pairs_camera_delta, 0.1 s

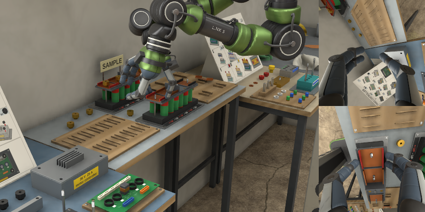R -6 -45 1507, -2 93 36, -83 -22 51, 60, tips 0 -39 145, 12 38 147, -12 38 147. L -81 -50 1218, -52 56 65, 20 82 -54, 34, tips 0 26 146, 12 -25 147, -12 -25 147. Base. Camera 1463, 2 -93 -37

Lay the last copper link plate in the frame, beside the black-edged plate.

R: position x=+0 y=-2 z=+0 rotation rx=+0.4 ry=-0.3 rz=+0.7 grip=+1 thumb thumb_x=+0 thumb_y=+0 thumb_z=+0 index index_x=+0 index_y=+1 index_z=+0 middle middle_x=+0 middle_y=+0 middle_z=+0 | L: position x=+0 y=+0 z=+0 rotation rx=-0.1 ry=+0.0 rz=+0.0 grip=-1 index index_x=+0 index_y=+0 index_z=+0 middle middle_x=+0 middle_y=+0 middle_z=+0 | base forward=+0 left=+0 turn_left=+0.0
